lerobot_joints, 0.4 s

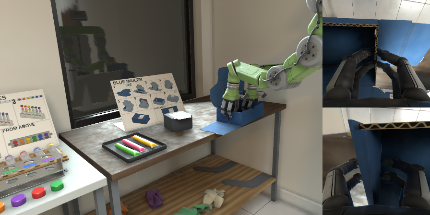R joints 0 12 43 31 30 -98 -65, 593 -200 8, 7 1 -100, -8 100 0, 22, tips 18 -21 129, 18 17 128, -18 15 129, -18 -21 128. L joints -20 11 32 57 33 -112 -29, 570 38 52, 15 1 -99, -9 100 0, 0, tips 17 4 144, 18 -9 145, -18 -7 144, -18 7 144. Torso joints 723. Base. Camera -193 1085 426, 77 -59 -24, -62 -78 -7
{"right_j1.pos": 0.4, "right_j2.pos": 11.9, "right_j3.pos": 42.8, "right_j4.pos": 31.2, "right_j5.pos": 30.2, "right_j6.pos": -98.0, "right_j7.pos": -65.1, "right_grip.pos": 17, "right_thumb_x.pos": 18.4, "right_thumb_y.pos": -21.4, "right_thumb_z.pos": 129.0, "right_index_x.pos": 18.4, "right_index_y.pos": 16.6, "right_index_z.pos": 128.0, "right_middle_x.pos": -18.4, "right_middle_y.pos": 15.5, "right_middle_z.pos": 129.3, "right_ring_x.pos": -18.4, "right_ring_y.pos": -21.3, "right_ring_z.pos": 128.2, "left_j1.pos": -19.7, "left_j2.pos": 11.1, "left_j3.pos": 31.6, "left_j4.pos": 57.0, "left_j5.pos": 33.0, "left_j6.pos": -111.8, "left_j7.pos": -28.9, "left_grip.pos": 0, "left_thumb_x.pos": 17.1, "left_thumb_y.pos": 4.3, "left_thumb_z.pos": 144.4, "left_index_x.pos": 18.4, "left_index_y.pos": -8.9, "left_index_z.pos": 144.6, "left_middle_x.pos": -18.4, "left_middle_y.pos": -6.8, "left_middle_z.pos": 144.0, "left_ring_x.pos": -18.4, "left_ring_y.pos": 6.6, "left_ring_z.pos": 144.2, "t1.pos": 723.2, "forward.pos": 0.0, "left.pos": 0.0, "turn_left.pos": 0.0}

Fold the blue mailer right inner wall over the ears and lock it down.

{"right_j1.pos": 0.5, "right_j2.pos": 12.4, "right_j3.pos": 42.4, "right_j4.pos": 30.9, "right_j5.pos": 30.2, "right_j6.pos": -97.9, "right_j7.pos": -65.2, "right_grip.pos": 3, "right_thumb_x.pos": 18.4, "right_thumb_y.pos": -12.2, "right_thumb_z.pos": 127.4, "right_index_x.pos": 18.4, "right_index_y.pos": 6.2, "right_index_z.pos": 125.8, "right_middle_x.pos": -18.4, "right_middle_y.pos": 1.5, "right_middle_z.pos": 124.8, "right_ring_x.pos": -18.4, "right_ring_y.pos": -10.7, "right_ring_z.pos": 125.8, "left_j1.pos": -19.7, "left_j2.pos": 11.4, "left_j3.pos": 30.7, "left_j4.pos": 56.5, "left_j5.pos": 32.2, "left_j6.pos": -110.5, "left_j7.pos": -29.5, "left_grip.pos": 0, "left_thumb_x.pos": 17.2, "left_thumb_y.pos": -5.8, "left_thumb_z.pos": 138.4, "left_index_x.pos": 18.4, "left_index_y.pos": 7.5, "left_index_z.pos": 137.3, "left_middle_x.pos": -18.4, "left_middle_y.pos": 9.1, "left_middle_z.pos": 135.8, "left_ring_x.pos": -18.4, "left_ring_y.pos": -9.2, "left_ring_z.pos": 136.2, "t1.pos": 722.8, "forward.pos": -0.1, "left.pos": 0.0, "turn_left.pos": 0.0}
